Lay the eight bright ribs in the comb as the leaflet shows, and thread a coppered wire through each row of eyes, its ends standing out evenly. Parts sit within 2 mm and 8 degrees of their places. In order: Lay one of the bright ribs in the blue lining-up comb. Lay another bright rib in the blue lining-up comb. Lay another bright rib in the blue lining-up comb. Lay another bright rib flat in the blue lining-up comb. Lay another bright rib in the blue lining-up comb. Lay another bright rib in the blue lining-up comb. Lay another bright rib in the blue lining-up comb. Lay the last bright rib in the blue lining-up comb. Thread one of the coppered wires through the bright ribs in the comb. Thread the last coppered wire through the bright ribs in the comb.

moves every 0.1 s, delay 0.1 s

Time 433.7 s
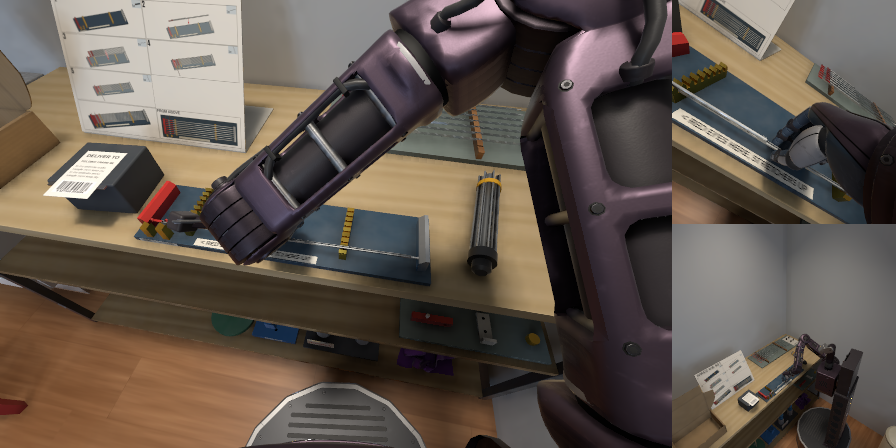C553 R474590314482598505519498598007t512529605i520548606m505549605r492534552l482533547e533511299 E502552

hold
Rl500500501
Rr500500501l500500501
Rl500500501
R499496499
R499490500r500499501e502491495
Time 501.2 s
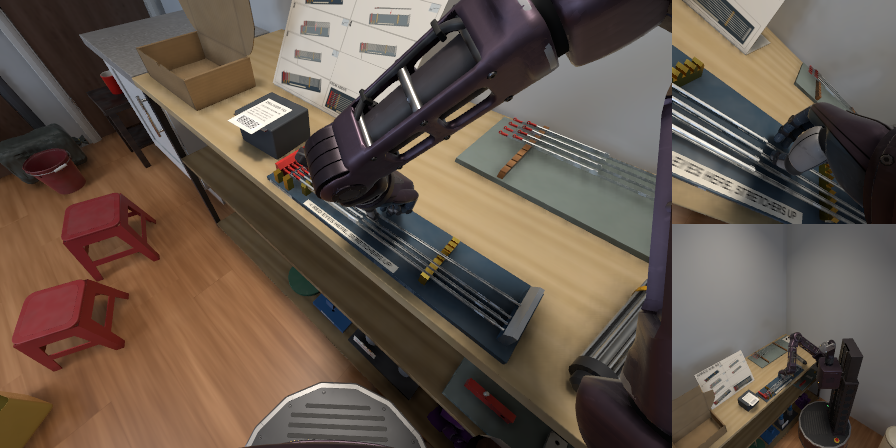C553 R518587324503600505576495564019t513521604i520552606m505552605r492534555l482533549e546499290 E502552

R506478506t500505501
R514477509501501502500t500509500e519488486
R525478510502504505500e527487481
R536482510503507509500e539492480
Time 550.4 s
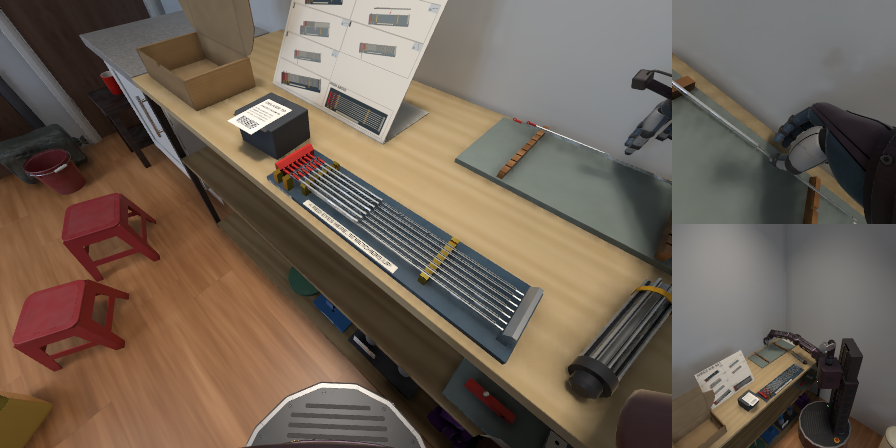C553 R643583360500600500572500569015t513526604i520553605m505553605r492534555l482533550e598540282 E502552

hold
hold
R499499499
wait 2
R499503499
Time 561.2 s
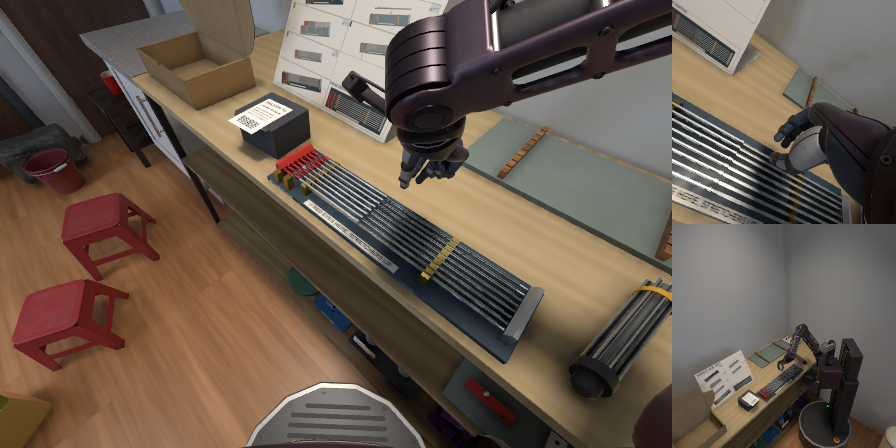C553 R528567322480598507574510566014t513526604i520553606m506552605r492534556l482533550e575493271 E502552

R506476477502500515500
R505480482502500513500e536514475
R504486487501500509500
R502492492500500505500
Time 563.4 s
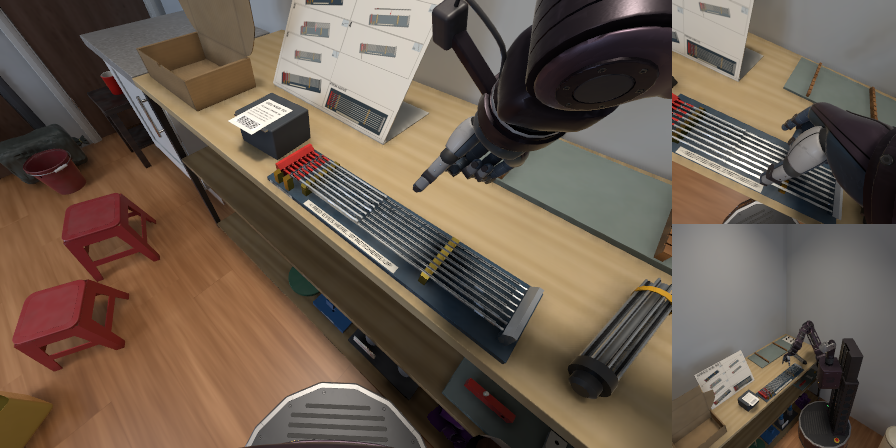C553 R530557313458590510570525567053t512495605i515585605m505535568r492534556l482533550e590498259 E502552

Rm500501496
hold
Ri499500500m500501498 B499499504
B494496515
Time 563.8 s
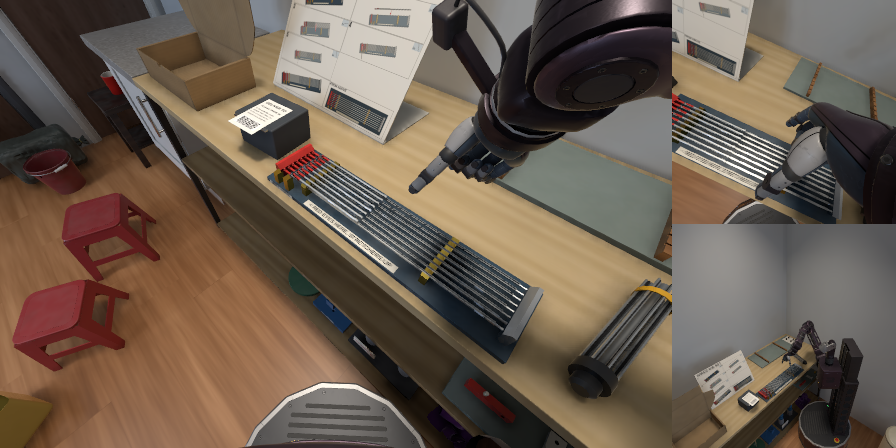C553 R530557313458590510570525567061t512489603i513589604m505537563r492534556l482533550e590498260 E502552

B488492532
B482487547
B478483560
R500499499 B475481568
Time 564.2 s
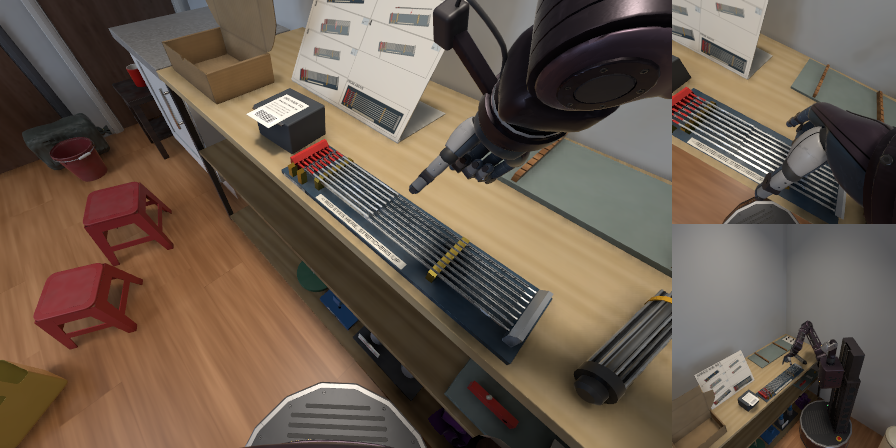C553 R531557313458590510570525567061t512489603i513589604m505537562r492534556l482533550e590498260 E502552

B474480574
B474480571
B476481567
B479484557
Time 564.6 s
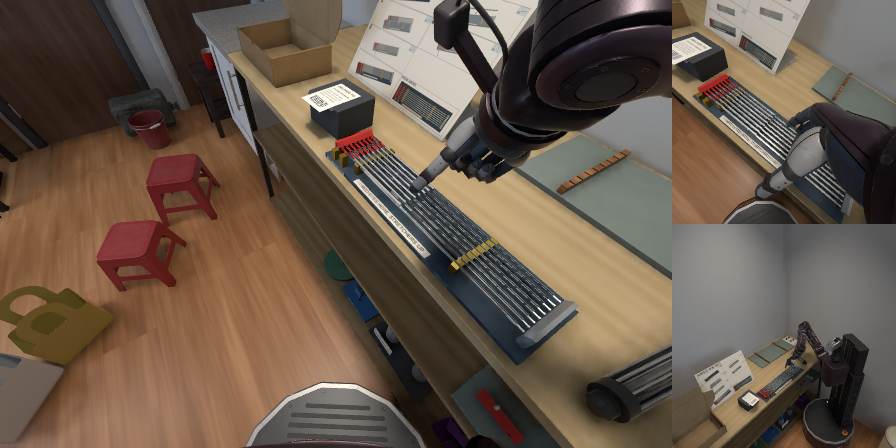C553 R531556313458590510570525567061t512489603i513589604m505537562r492534556l482533550e590498260 E502552

B484488544
B490493528
hold
hold
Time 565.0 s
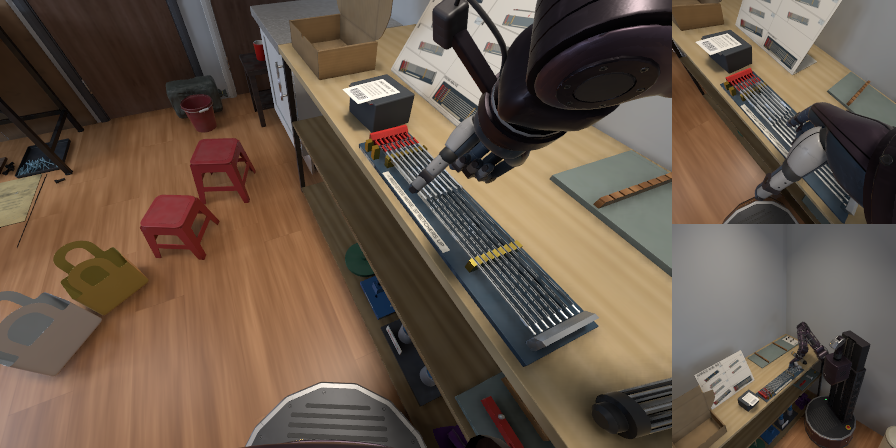C553 R530556313458590510570525567061t512489603i513589604m505537562r492534556l482533550e589498260 E502552

hold
hold
hold
hold
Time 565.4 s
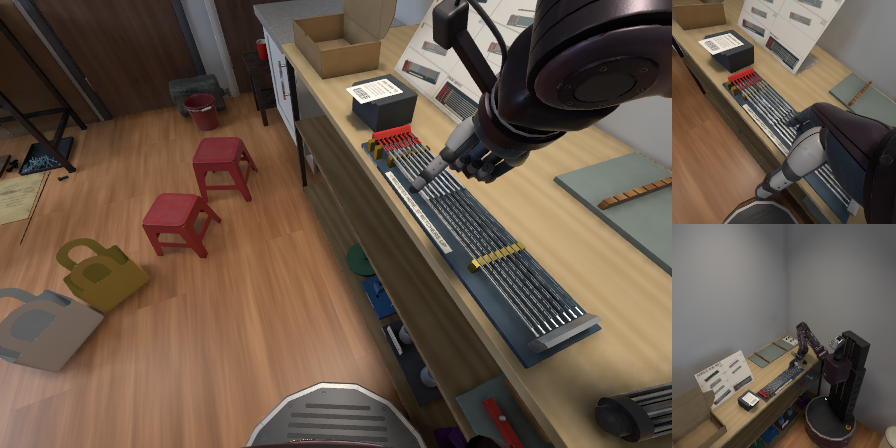C553 R531556313458590510570525567061t512489603i513589604m505537562r492534556l482533550e590498259 E502552

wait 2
R499496500e501497500
R499490500e501491500
R499484500e501484500
R499479500e500479499
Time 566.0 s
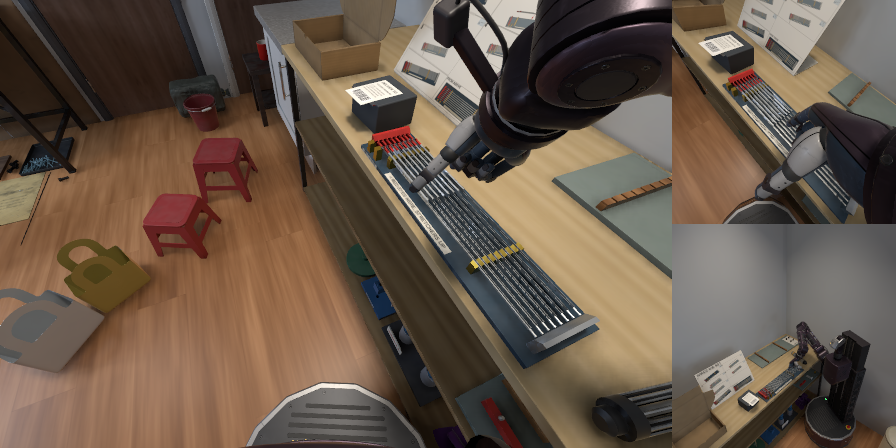C553 R531556313458590510570525567061t512489603i513589604m505537562r492534556l482533550e590497259 E502552

R499473500e500477498
R499471499e501477498
R499474499e501477499
R499478500e501478500
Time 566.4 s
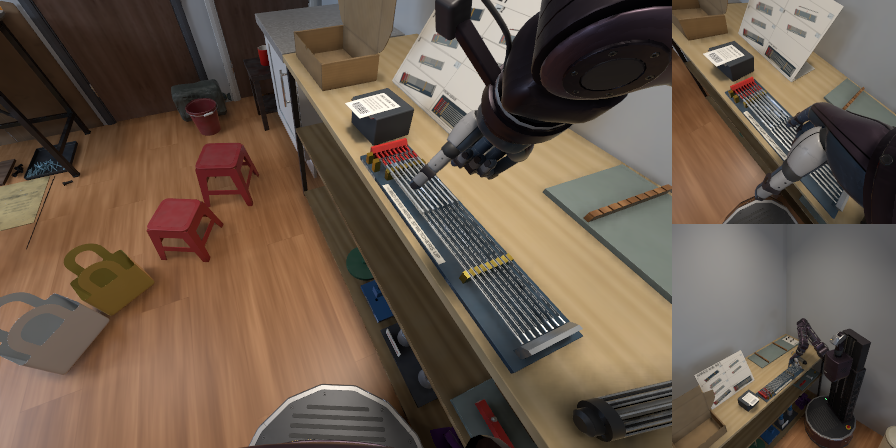C553 R531555313458590510570525567061t512489603i513589604m505537562r492534556l482533550e590497259 E502552

R499478500e500478500
R499477500e500478500
R499477500e500478500
R499478500e500478500
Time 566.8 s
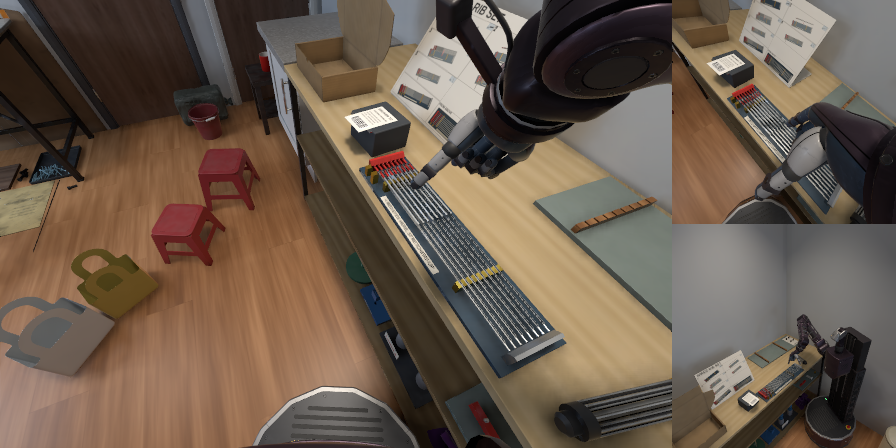C553 R531555313458590510570525567061t512489603i513589604m505537562r492534556l482533550e590497259 E502552

R499478500e500478500
R499478500e501478500
R499478500e501478500
R499477500e501478500
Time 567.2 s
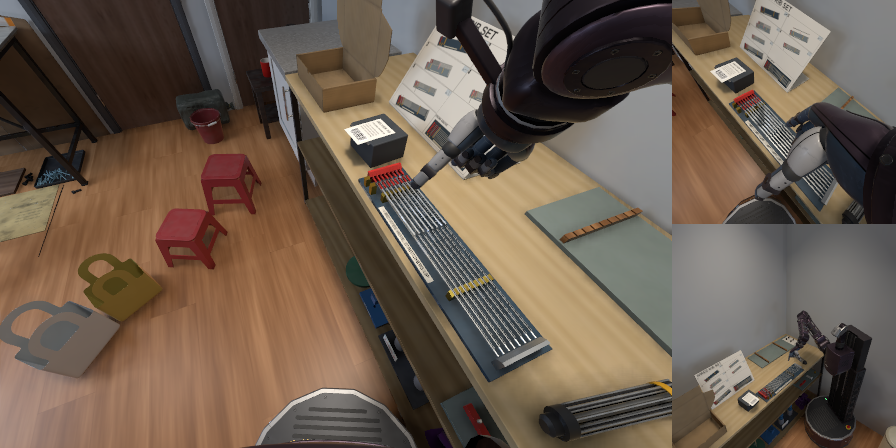C553 R531555313458590510570525567061t512489603i513589604m505537562r492534556l482533550e590497259 E502552

R499478499e500478500
R499478499e500478500
R499481500e500478501
R498486500e500482502
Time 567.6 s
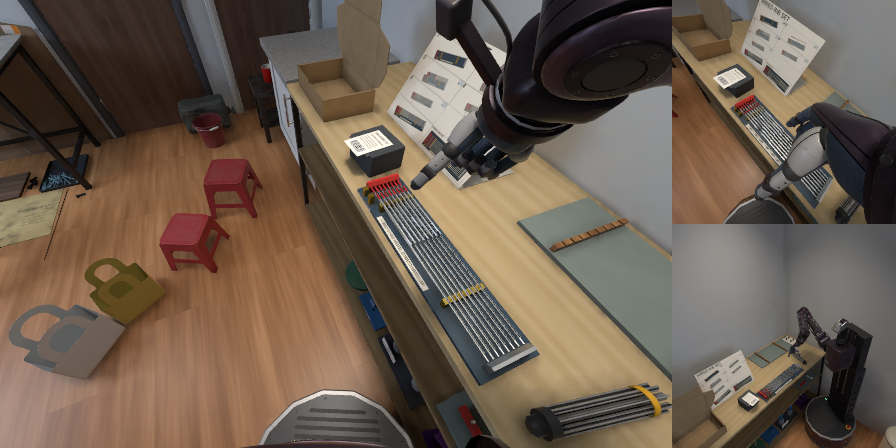C553 R531555313458590510570525567061t512489603i513589604m505537562r492534556l482533550e590497259 E502552

R498493500e500490502
hold
hold
hold
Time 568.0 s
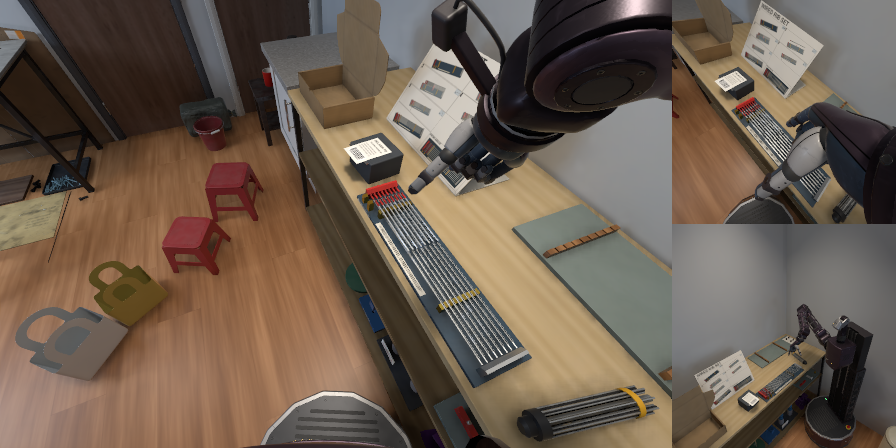C553 R530557313458590510570525567061t512489603i513589604m505537562r492534556l482533550e590498260 E502552

E489498
E465495
E433491
E399487
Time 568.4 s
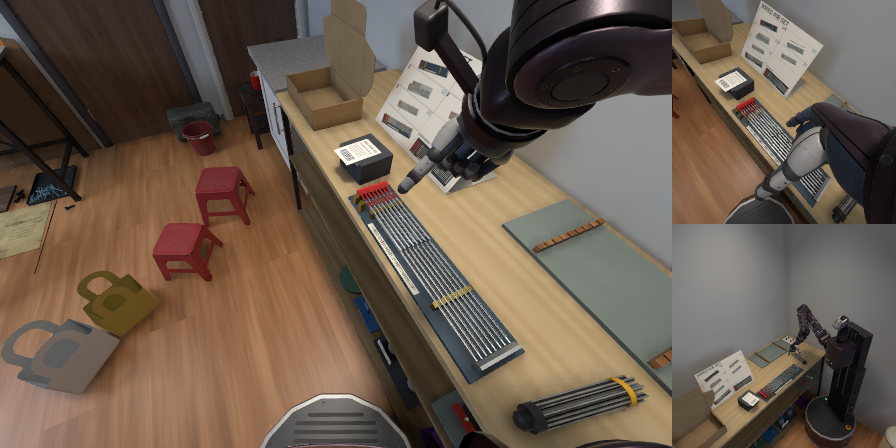C552 R521557316457590505562525574061t512489603i513589604m505537562r492534556l482533550e586498269 E496551

E371483
E352480
E343479
E345479
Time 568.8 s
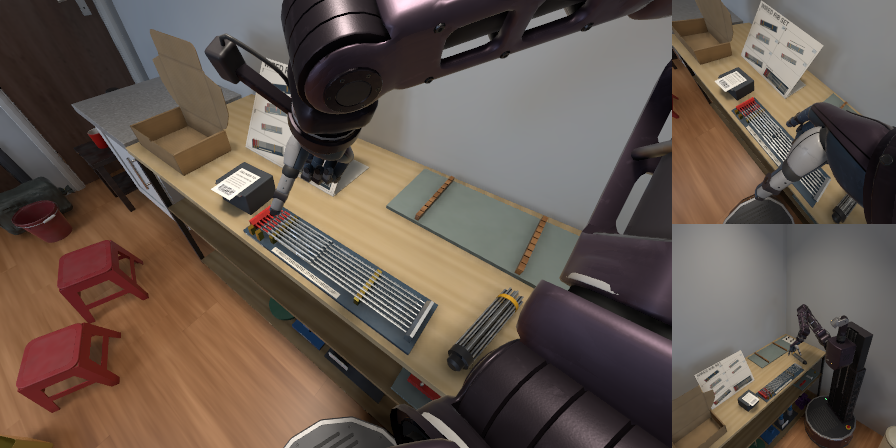C548 R472558313461590482513525596061t512489603i513589604m505537562r492534556l482533550e551500308 E463547

E359481
E383484
E416489
E451494
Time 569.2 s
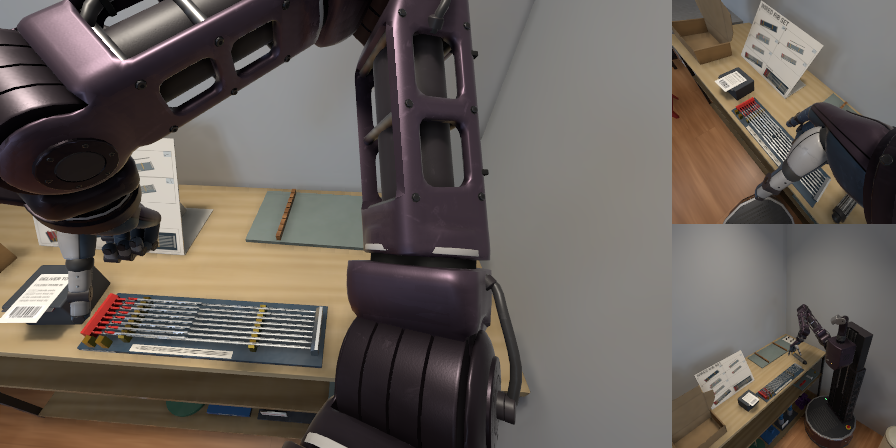C543 R433560287476590464462525589061t512489603i513589604m505537562r492534556l482533550e503501323 E433543

hold
hold
hold
hold
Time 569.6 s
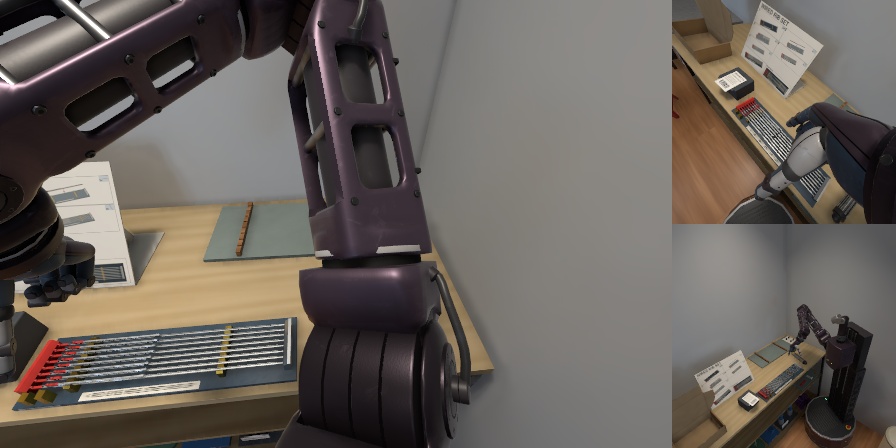C543 R428560281479590463455525586061t512489603i513589604m505537562r492534556l482533550e496502323 E428542

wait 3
R499500499500499500500
R497500497499497501500
R494501495498494502500
R490502494497492503500e495511509
R487502493497490505500e493515512
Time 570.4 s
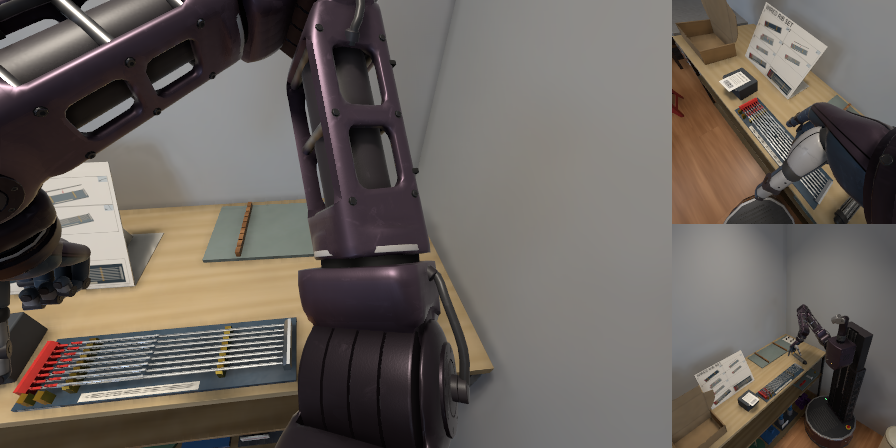C543 R427560280479589460450526583061t512489603i513589604m505537562r492534556l482533550e495504325 E428542

R485503491496487506500e493519514
R484502491496485508500e494522515
R482502491495483510500e494526517
R480501493495482512500e495529518
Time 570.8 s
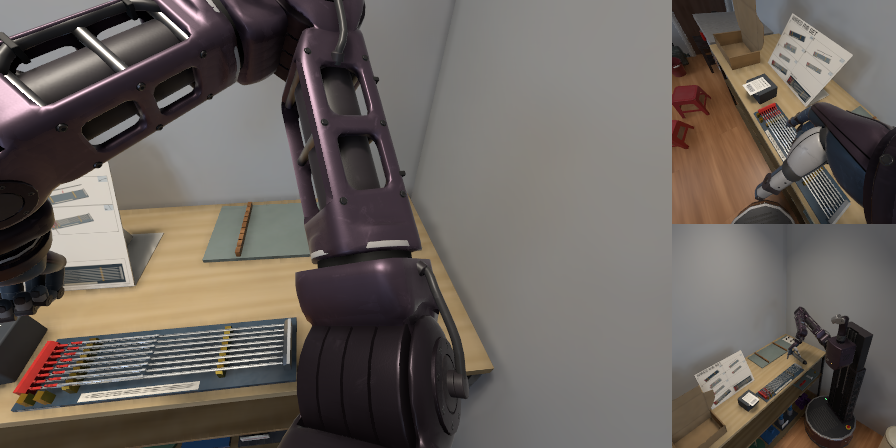C543 R421561277480585452434524571061t512489603i513589604m505537562r492534556l482533550e492512330 E428542

R479501495496482514500e496533519
R479500498497482517500e499537519
R480499503498483519500e503540519
R481499509500484521500e507542518
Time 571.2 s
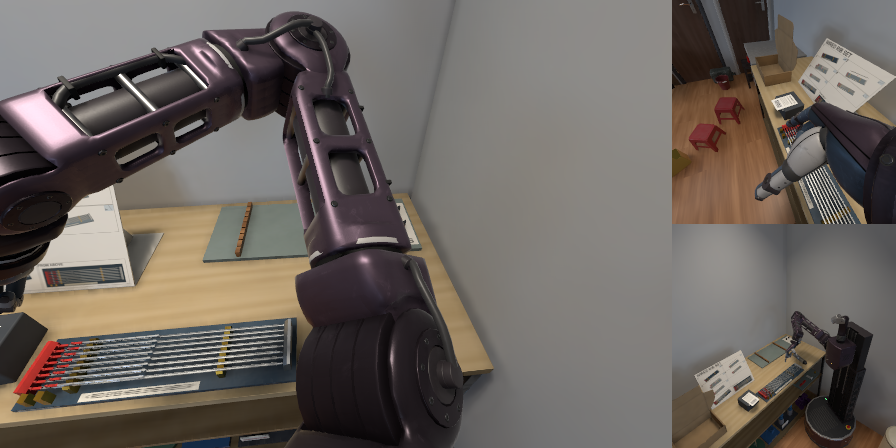C543 R412561275477578442415512550061t512489603i513589604m505537562r492534556l482533550e491525337 E428542

R482500515502486523500e512543517
R484502522505488525500e517543515
R488504529509491526500e522540512
R493506537514493526500e528539510
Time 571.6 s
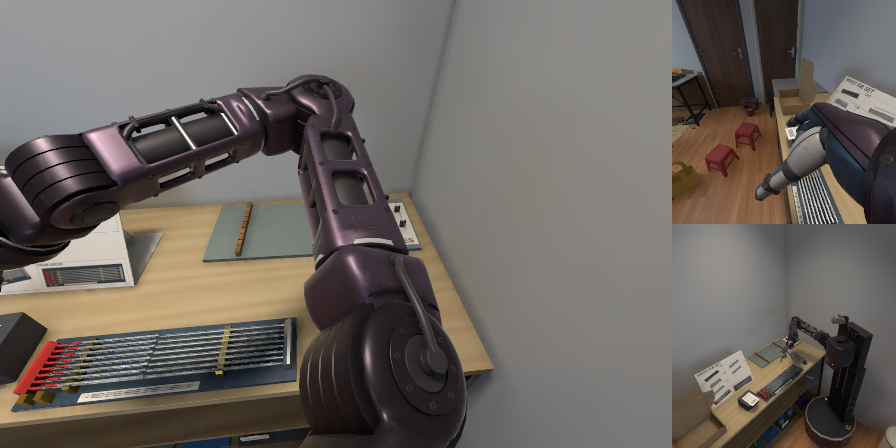C543 R405561282464572440407481533061t512489603i513589604m505537562r492534556l482533550e496542343 E428542

R498509542519495526500e532535507
R503513547524497525500
R509516549529498523500
R516518549533499520500
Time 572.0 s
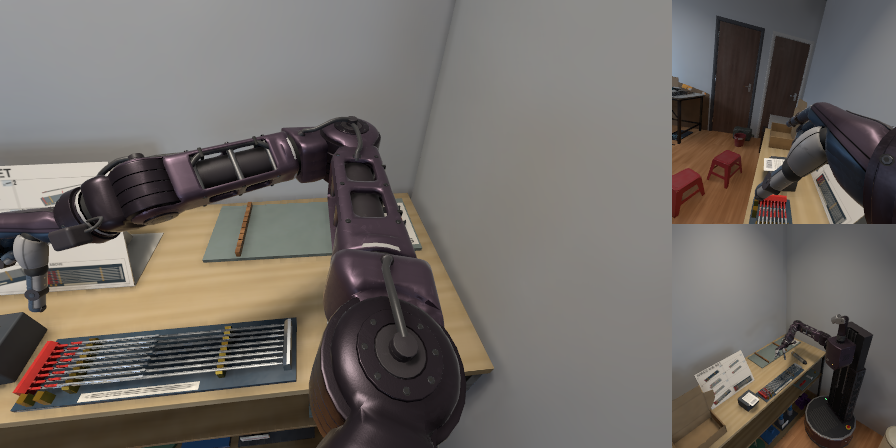C543 R404565300443571458419444515061t512489603i513589604m505537562r492534556l482533550e510553345 E428542

R522520548538498517500
R527521546543497514500
R531522543547495511500
R534522537549492507500
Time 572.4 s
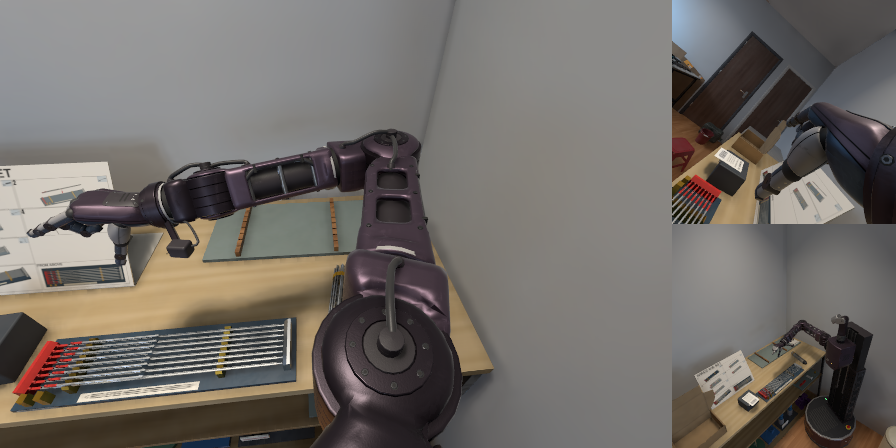C543 R413573321427569495434429476061t512489603i513589604m505537562r492534556l482533550e526555342 E428542

R535521531551488502500
R538523527556483498500
R542525524560478495500e521456487
R539522518554475492500
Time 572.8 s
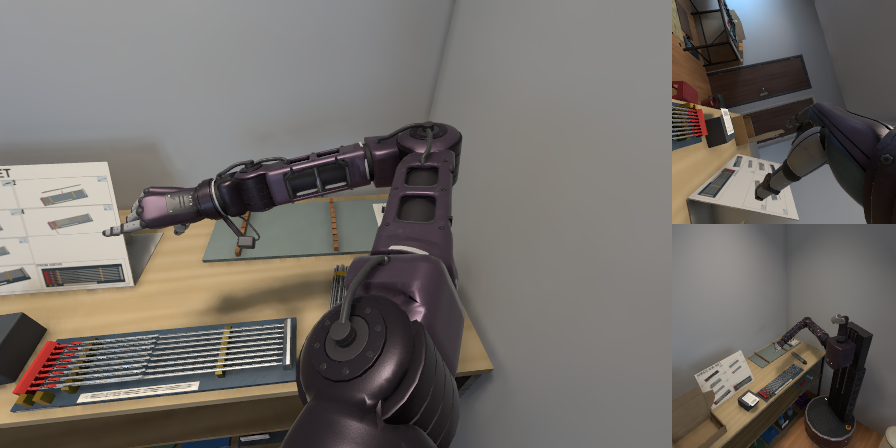C543 R427581334423558526446462425061t512489603i513589604m505537562r492534556l482533550e537544338 E428542

R534519511547473490500
R532518508544470487500e497460490
R532518507541467485500e489459491
R530516505536466483500e483461492
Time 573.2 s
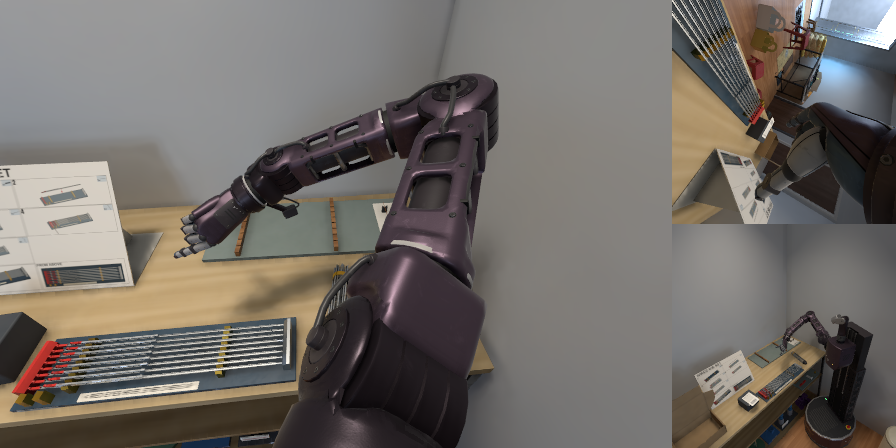C543 R440588339419549531480526405061t512489603i513589604m505537562r492534556l482533550e536528334 E428542

R528515504531465482500e480465492
R526513504527465482500e476469493
R524511504523466482500e474473493
R522509504520467482500e473477494
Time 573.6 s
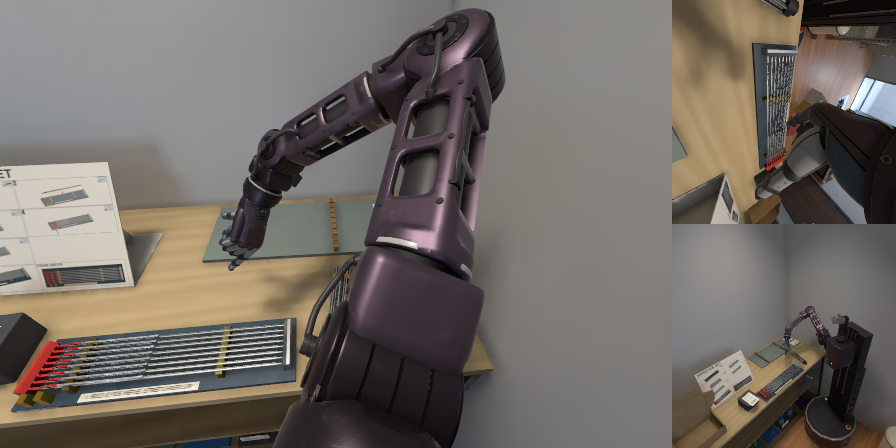C543 R452595341420559513533561428061t512489603i513589604m505537562r492534556l482533550e527515331 E428542

R519508503516470482500e472481495
R517506503513472483500e473485495
R514504503510475485500e475488496
R511503503508478486500
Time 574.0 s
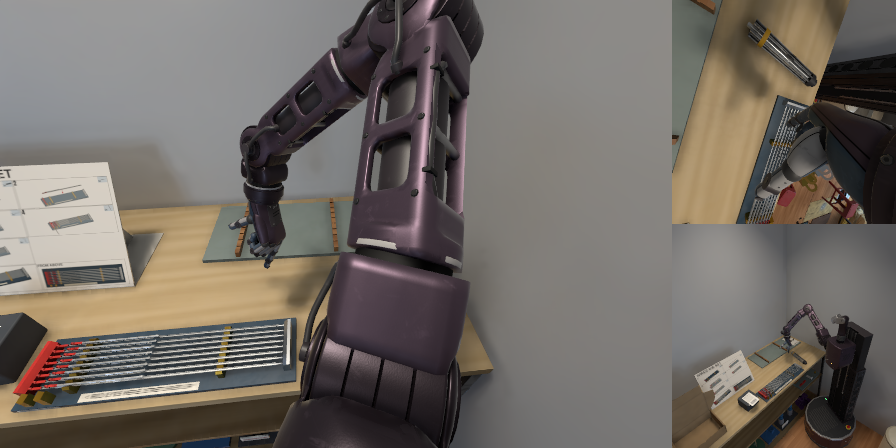C543 R460598342435576497571560464061t512489603i513589604m505537562r492534556l482533550e517508329 E428542

R509502502506482488500
R507502502505486491500
R505500501503490493500
R503500500502494495500
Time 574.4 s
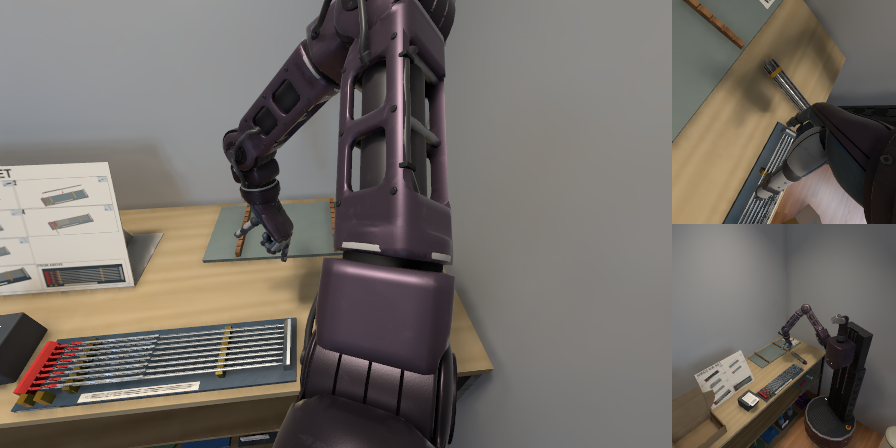C543 R464600343448585489586550487061t512489603i513589604m505537562r492534556l482533550e511506328 E428542

hold
hold
hold
R507501504500500499500t500507501i500494501
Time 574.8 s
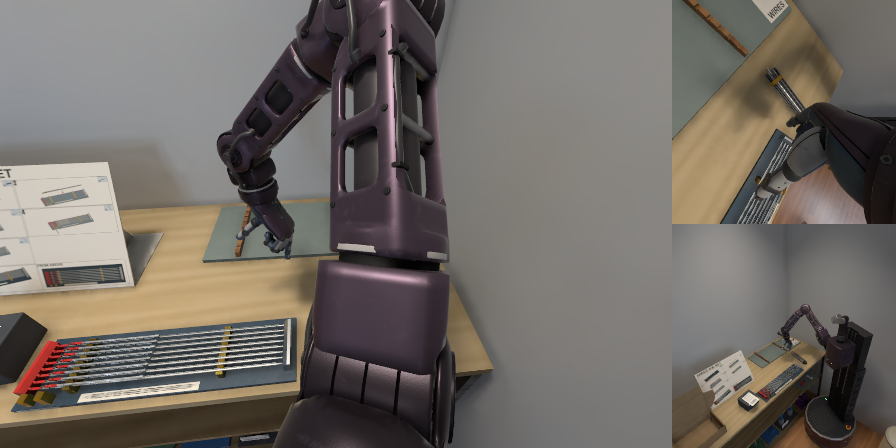C543 R465600343452587488588547491061t512489603i513589604m505537562r492534556l482533550e510506328 E428542

R515503510501500497500t501511498i500488496
R523506516501500495500t500514493i500488494
R529507520502500494500t500513488i500487487
R535508525502500493500t500511489i500490490e504504502
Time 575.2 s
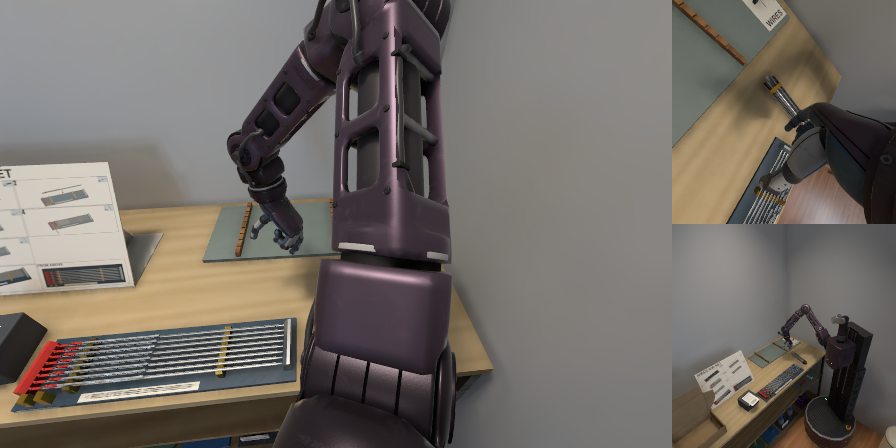C543 R472602348456589488590543491041t513502600i513575600m505537562r492534556l482533550e512507329 E428542

R540509528503500491500t501512492i501490493
R543511530503500490500t501511497i501490498
R543511530503500490500i502488500
R544511531503500490500t501510500i501488500
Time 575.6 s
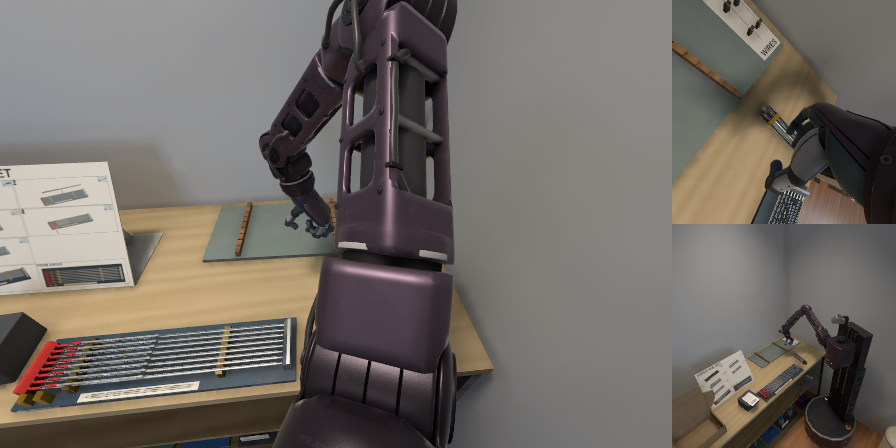C543 R488605359466594491594533492021t514516591i514562592m505537562r492534556l482533550e514510330 E428542

R544510531503500490500i501495500
R544511530503500490500i500496500
R543511530503500491500t500505500
R543511531503500490500t500499498i501493497m500500499r500500499
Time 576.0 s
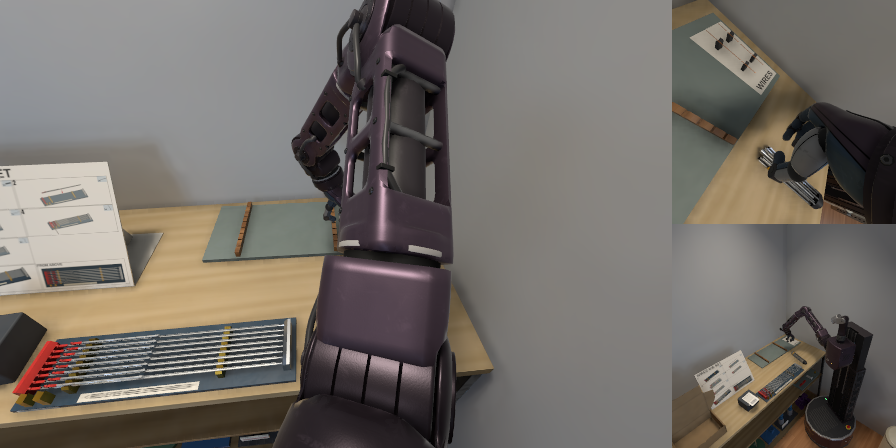C543 R506610372479598494598521493008t515524591i515554592m505537562r492534556l482533550e516515334 E428542

R543511531503500490500t500498500i500499500m500500501r499500500
R543511531503500490500t500500499i500497499m500501500
R543511530503500491500t501510496i502491496m500500499r500500499l500500499
R538512527503500492500t500503500i500501500m500501500r500500501l501500500
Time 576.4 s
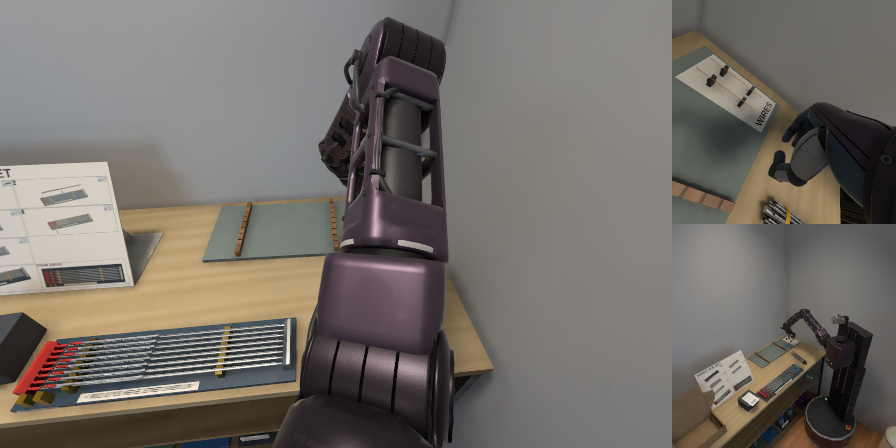C543 R524614385491600497599509494006t515525590i515550591m505537562r491534555l482533550e517525338 E428542

R534515523503499493500m500500501r500500501
R526517517m500500501r500500501l500500501
R520518513502500497500
R514516508
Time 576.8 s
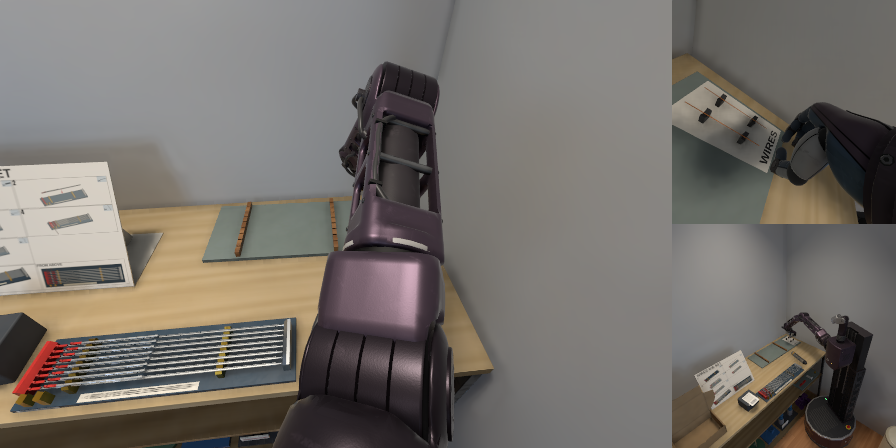C543 R537621393499600499600501494004t515527590i515551591m505537563r492534556l482533550e520536341 E428542

R509512504
R504505501
R501501500
hold
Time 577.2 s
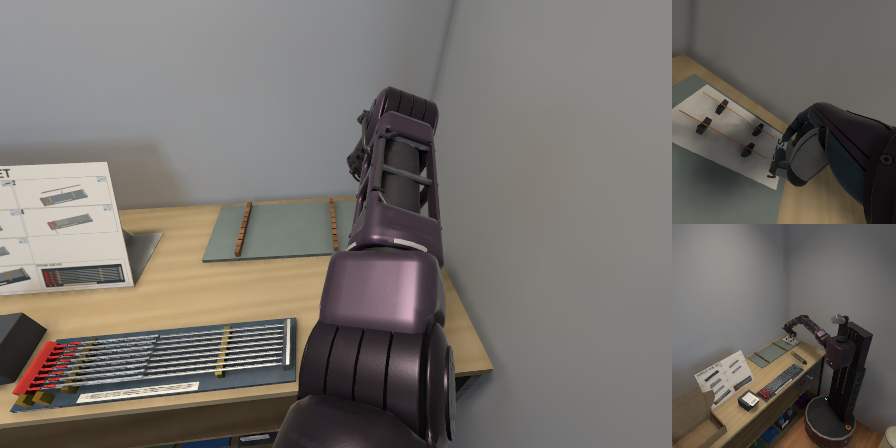C543 R541625395500600500600500494004t515527590i515552591m505537563r492534556l482533550e521540342 E428542

hold
hold
R499507499
R499515500
R499521500
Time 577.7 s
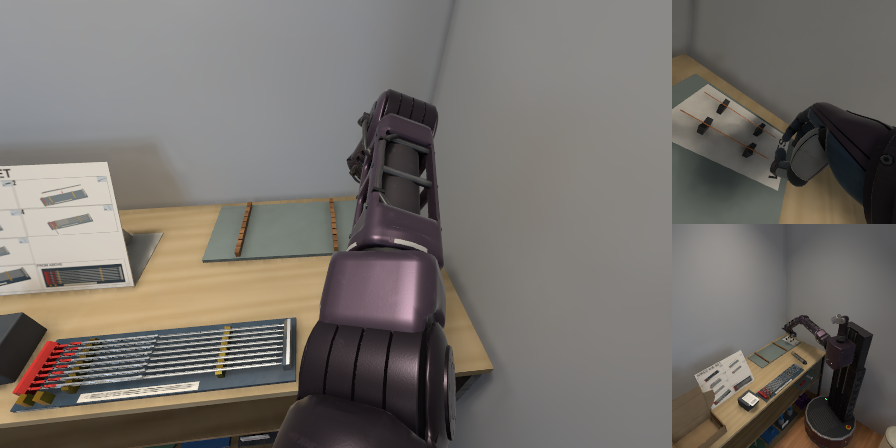C543 R540628396500600500600500494004t515527590i515552591m505537563r492534556l482533550e521542342 E428542

R499522501
R499519500
R499515499
R500511499
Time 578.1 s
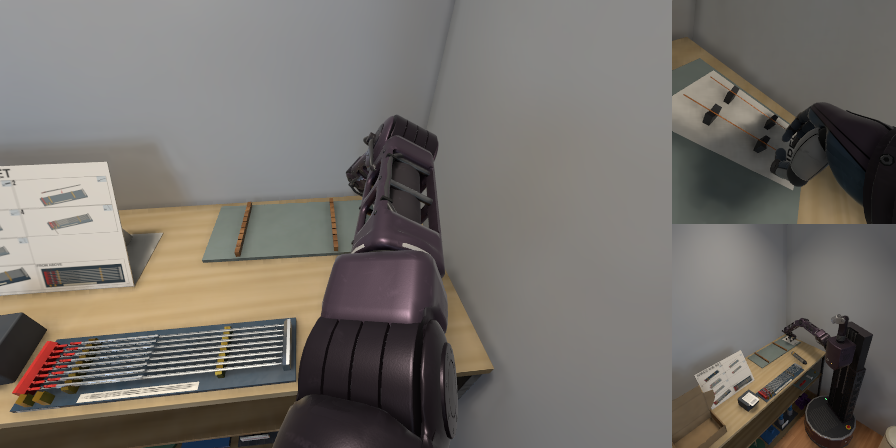C543 R540636396500600500600500494004t515527590i515552591m505537563r492534556l482533550e524551342 E428542

R500508499
R500505498
hold
hold
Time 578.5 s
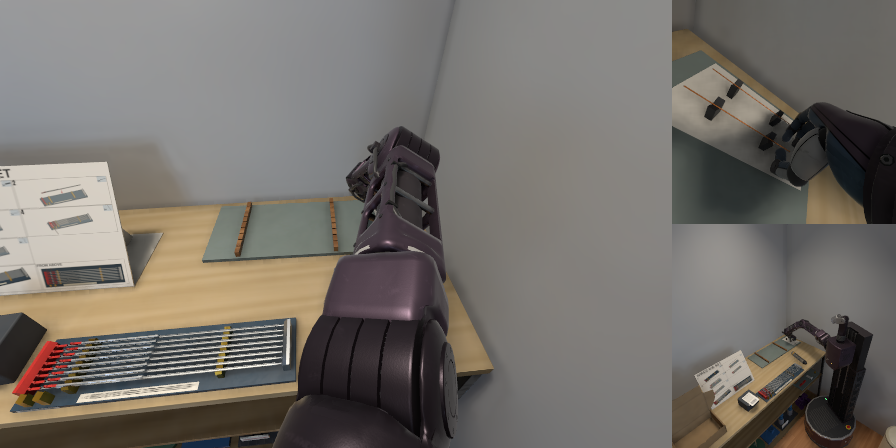C543 R540638396500600500600500494004t515527590i515552591m505537563r492534556l482533550e525554342 E428542

hold
hold
hold
R499498499
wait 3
Rt500506500i500496500
hold
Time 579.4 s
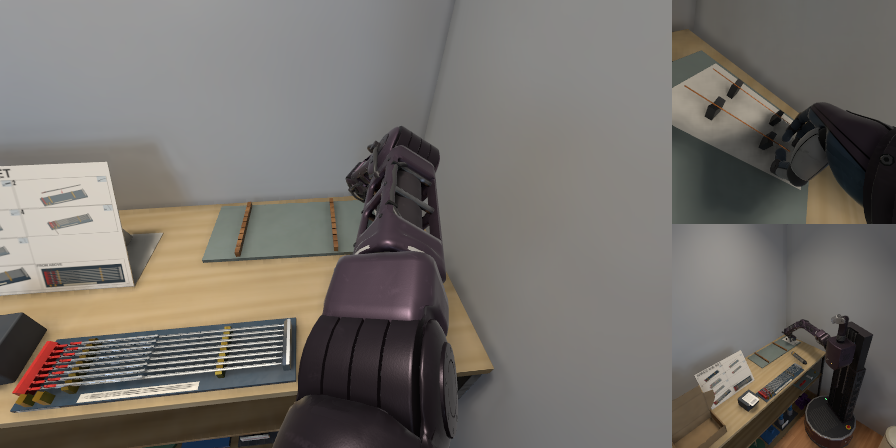C543 R540638396500600500600500494004t515527590i515552591m505537563r492534556l482533550e525554342 E428542

Ri500496500
Rt500503500i500495500
Rt500502500
Rt500503500i501495500
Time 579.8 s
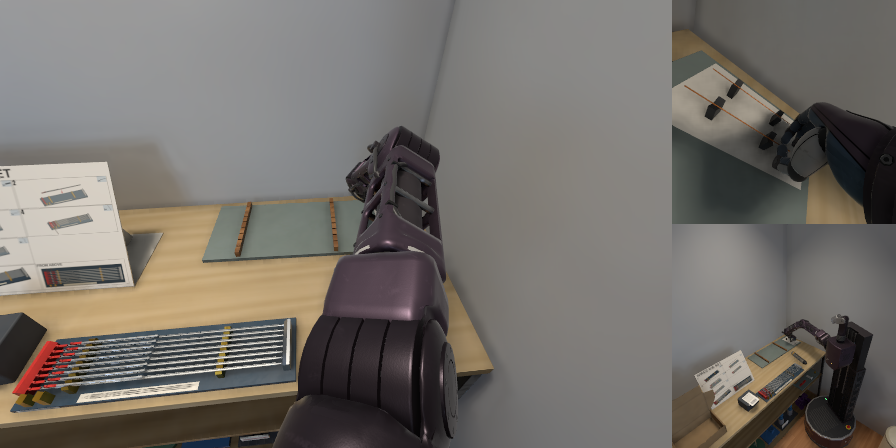C543 R540638396500600500600500494000t515533590i515547592m505537562r492534556l482533550e525554342 E428542

Rt500503500
Rt500501499i500498499r500500499l501500499
Rt501502498i501497498m500500497r500500497l501500498
hold
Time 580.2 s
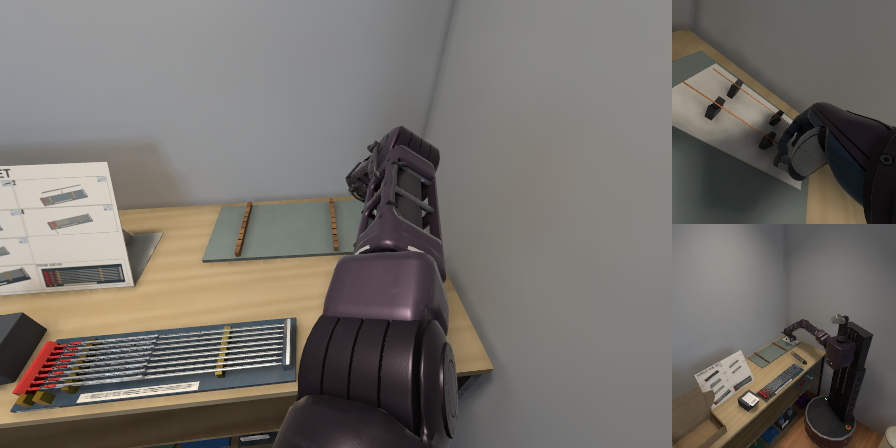C543 R540638396500600500600500494000t514535591i516544592m505537562r492534555l482533550e525554342 E428542

Rt501504498i501496498l500500498
Rm500500497r500500498l500500498
Rr500500498
Rm500500497r500500498l501500498
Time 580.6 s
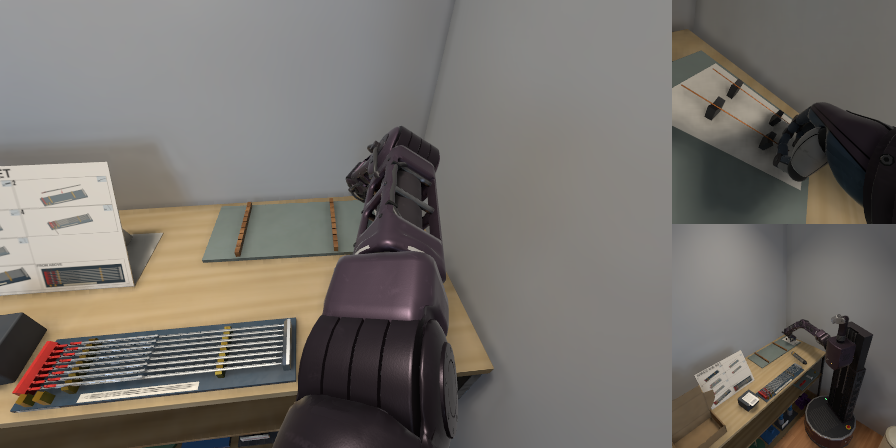C543 R540638396500600500600500494000t515535590i517543592m505537558r492534553l482533547e525554342 E428542

hold
Rm500500498r500501498l500501498
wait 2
R499496498r500501499l500501499
R499491498
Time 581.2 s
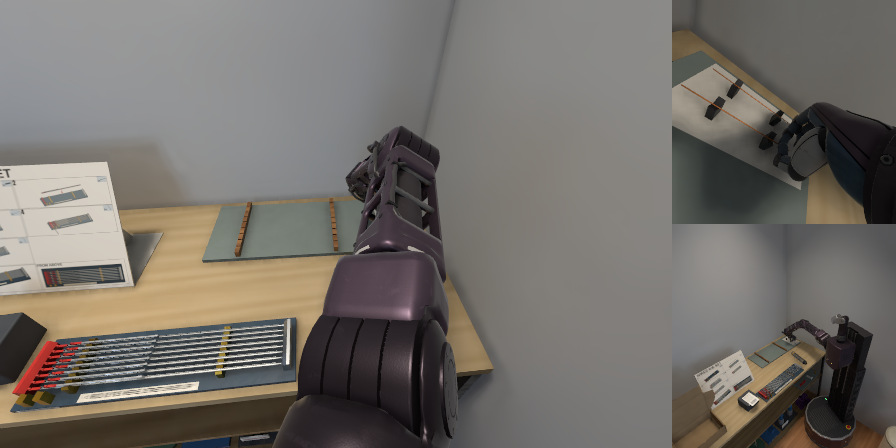C543 R540638396500600500600500494000t515535590i517543592m505537555r492535550l482534545e525553342 E428542

R499484498
R499478498
R499473495
R498470489
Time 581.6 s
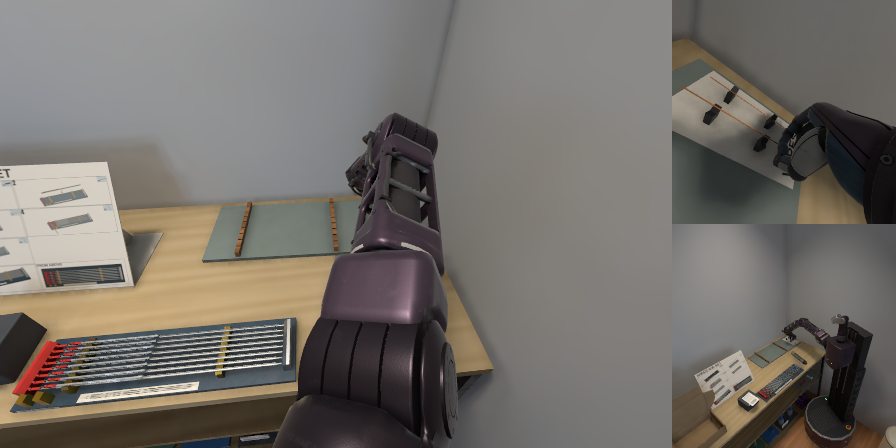C543 R540631396500600500600500494000t515535590i517543592m505537555r492535549l482535544e522544342 E428542

R496472477
R494475465e485454490
R493478455
R492480450
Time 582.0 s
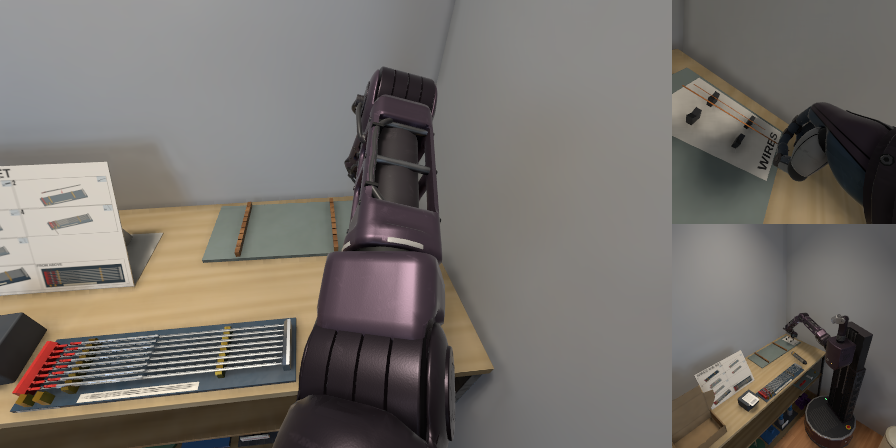C543 R538621386500600501600500494000t515535590i517543592m505537555r492535549l482535544e516526338 E428542

R492483452
R493486456
R494488463
R494490470
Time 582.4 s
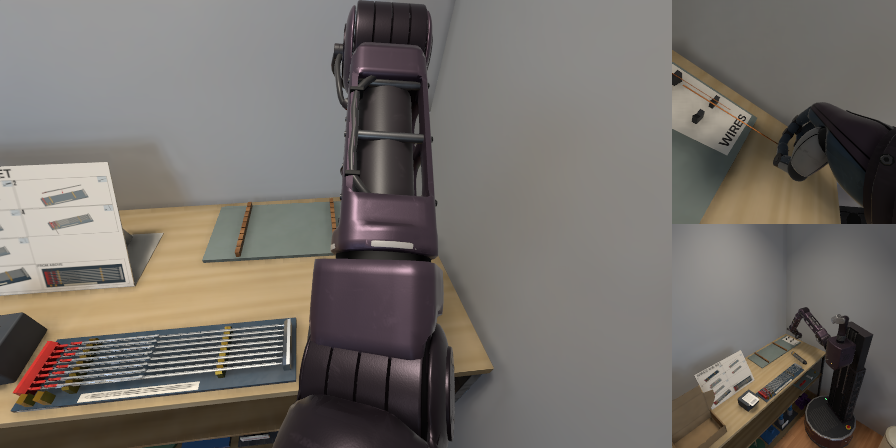C543 R535615368500600501600500494000t515535590i517543592m505537555r492535549l482535544e510512332 E428542

R495493477
R497495484
R498497490
hold
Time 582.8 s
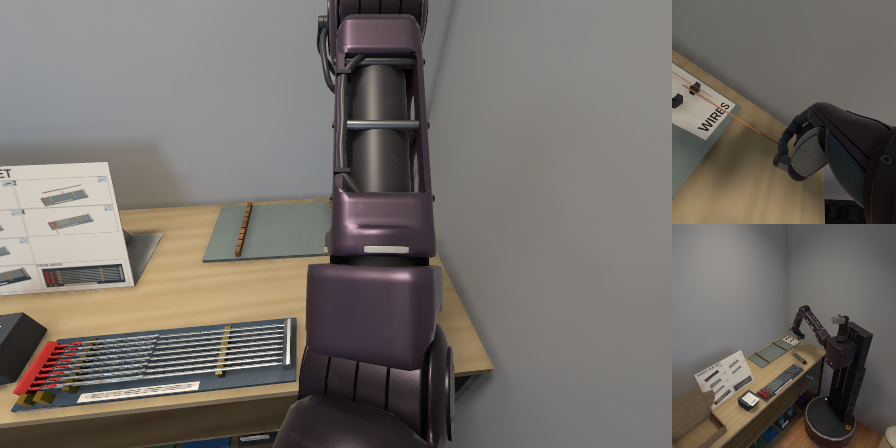C543 R534612360500600500600500494000t515535590i517543592m505537555r492535549l482535544e508508329 E428542

R499500498499500500500
hold
hold
R499499499
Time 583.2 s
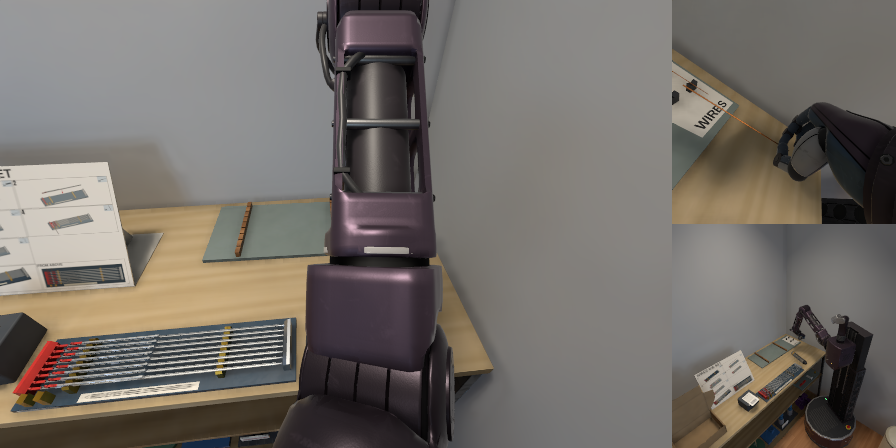C543 R534612359500600500600500494000t515535590i517543592m505537555r492535549l482535544e508508329 E428542

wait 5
R500500500
hold
hold
hold
B501501502
B504502509
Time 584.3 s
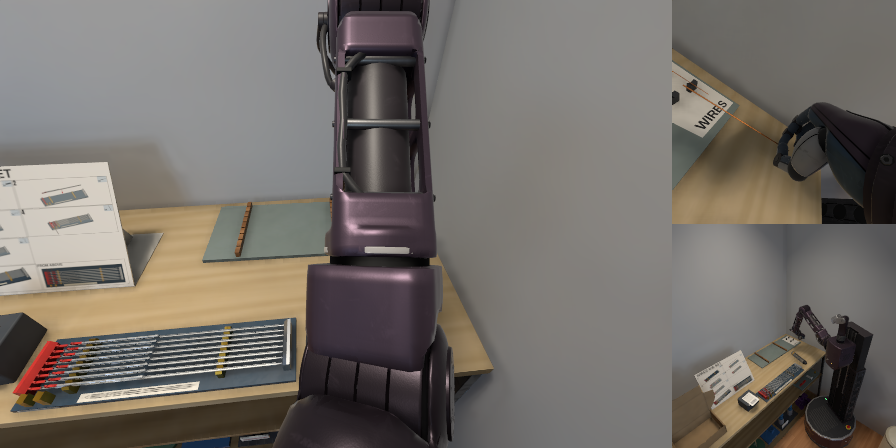C543 R534612359500600499600500494000t515535590i517543592m505537555r492535549l482535544e508508329 E428542

B508505519
B513508530
B517512540
B521515550
